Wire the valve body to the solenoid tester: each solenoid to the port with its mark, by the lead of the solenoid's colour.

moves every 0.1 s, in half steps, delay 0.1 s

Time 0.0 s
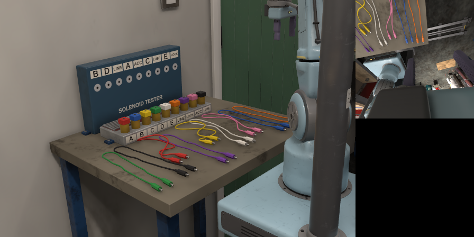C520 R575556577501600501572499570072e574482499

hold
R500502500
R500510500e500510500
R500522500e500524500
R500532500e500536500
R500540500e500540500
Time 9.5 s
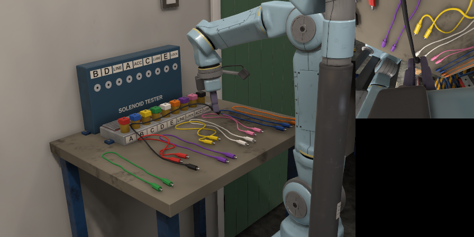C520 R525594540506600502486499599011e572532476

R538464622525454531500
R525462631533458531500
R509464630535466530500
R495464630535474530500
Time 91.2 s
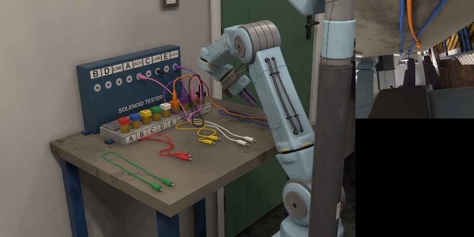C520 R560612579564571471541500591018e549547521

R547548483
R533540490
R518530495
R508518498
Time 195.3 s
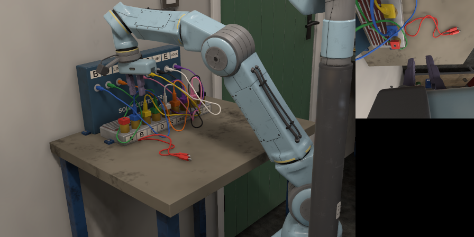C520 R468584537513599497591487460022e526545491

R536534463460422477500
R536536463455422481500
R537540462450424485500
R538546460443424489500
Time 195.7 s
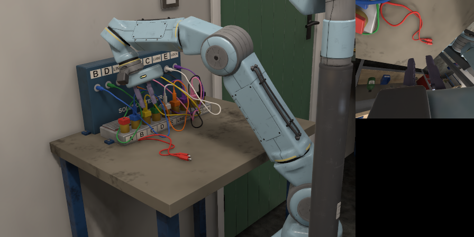C520 R475592529534592479593471522022e526546495

R539550458436424492500
R538550463434430495500
R533546467443442496500
R530538472456456498500
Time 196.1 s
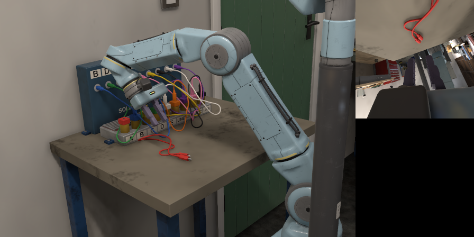C520 R483602520553576462567491574022e525548500

R522526481477474499500
R514516490490488501500
R506508494
hold
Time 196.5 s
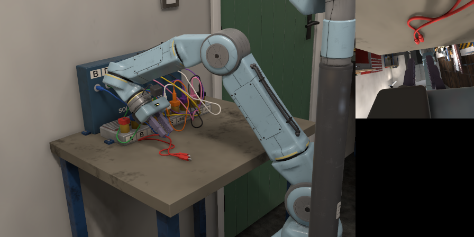C520 R487606517558571460556500583022e526548500

R500500500500500500500
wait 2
R504504498500500500497
R512508493
R532516480500498500500
R549526468500496500500
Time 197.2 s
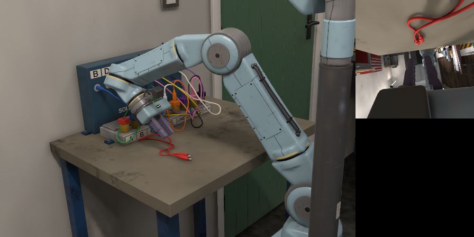C520 R488608516558571460556500583019e528546499

R561534461500494500500
R563538462501494498500
R549536468
R530534479500498500500
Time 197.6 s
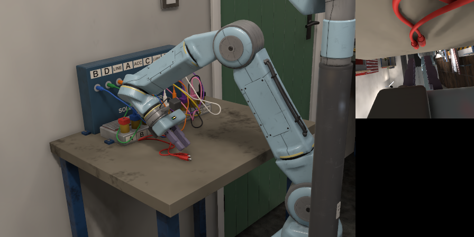C520 R502616507560571463553500585019e535542493

R512528493
R492516505500498500500
R480508513
R477502514
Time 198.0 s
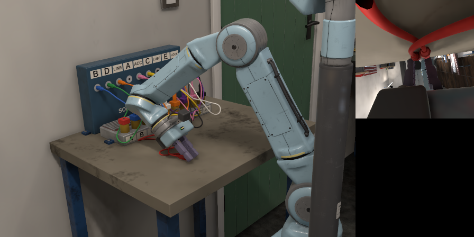C520 R502620507560571463552500586019e533543494

R477500514
R477502514
R484504511e484510499
R493506507
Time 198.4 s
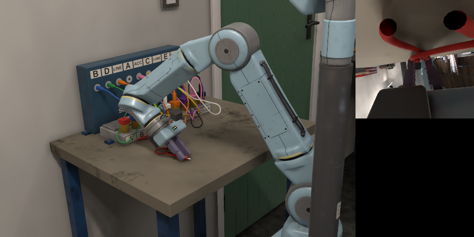C520 R497621510561571463552500585019e529545495

hold
R499502502
R500502500
hold
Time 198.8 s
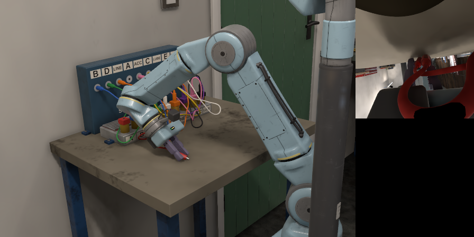C520 R497621510561571463552500585019e528545495

hold
R499500502500500500503
R496494502501500503500
R486480507
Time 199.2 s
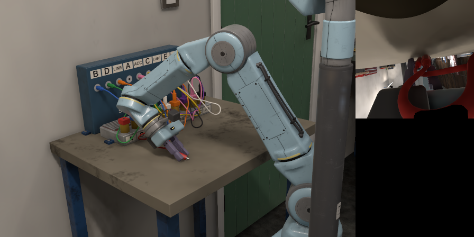C520 R497621511561571463552500585021e528545495

R475462513502500504500
R461446520503500507500
R453434525505500508500
R458444521505500508500
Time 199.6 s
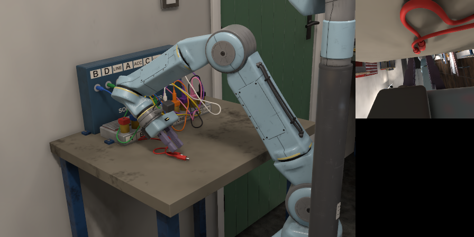C520 R490612514558574465552500585022e528546496

R470462514503500507500
R486482507
R496498502
R503504499
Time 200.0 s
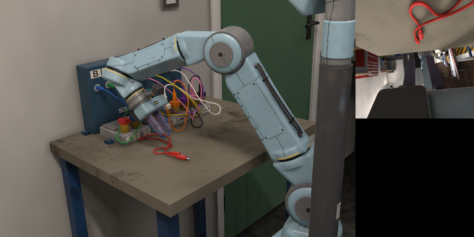C520 R485605517555577467552500585022e527547497

hold
R501500498
hold
hold
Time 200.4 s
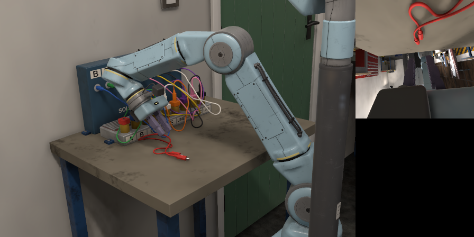C520 R485605517555577466552500585022e527546497

hold
R504506498500500500497
R509512494499498497500
R521528485497494493500
R533546478495492492500
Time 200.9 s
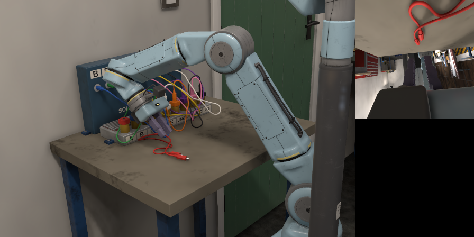C520 R488608515557575467550500587019e528546496

R539552477495492492500
R536550478497492493500
R526542486499496494500
R516530494
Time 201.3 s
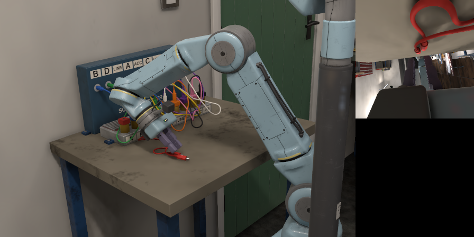C520 R494618511562571468546500589019e528546495

R507518500500500500500
R501514503
hold
hold
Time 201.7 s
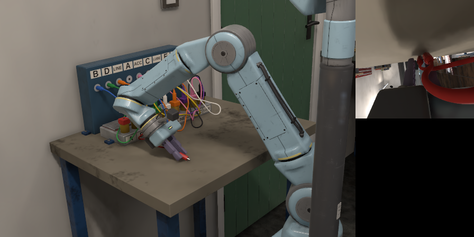C520 R496620510563571468546499589018e528546495

hold
hold
hold
hold
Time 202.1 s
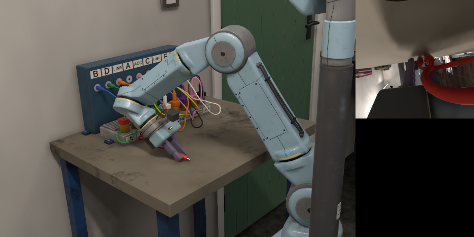C520 R496621510563571468546499589018e528546495

hold
hold
R497504505499498502504
R494498506
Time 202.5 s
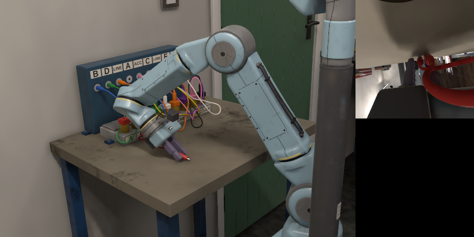C520 R496621510563571468546499589018e528546495

R484484511500500504500
R472464513501500506500
R458444518503498507500
R448434521503500509500
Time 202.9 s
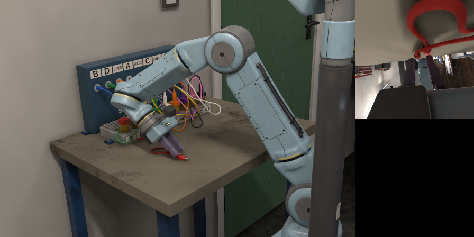C520 R492616512561573469546500589022e527546496

R455444518503500509500
R470462514503500507500
R484482506
R496496502
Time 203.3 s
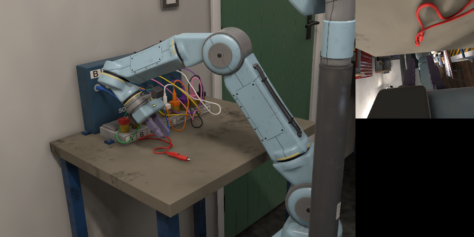C520 R483605516557577471546500589022e526547497

R501504498
hold
hold
hold
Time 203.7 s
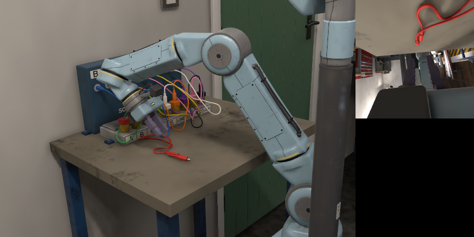C520 R483605516557577471546500589022e526547497

hold
R504504498500500500496
R510510495
R529526485502502501500
R547542475
R552548474
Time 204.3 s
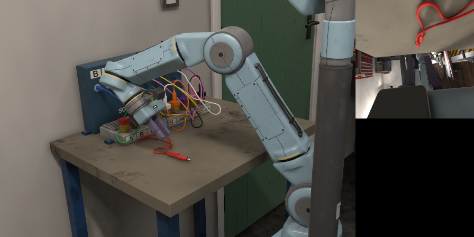C520 R488609513557577471546500589018e530545494

R546550477500502500500
R530544486
R517534492
R506520499
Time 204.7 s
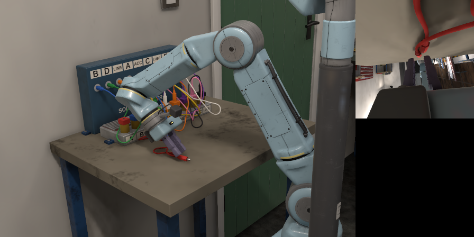C520 R496619509556577470547500588018e532543493

R502508501
hold
hold
hold
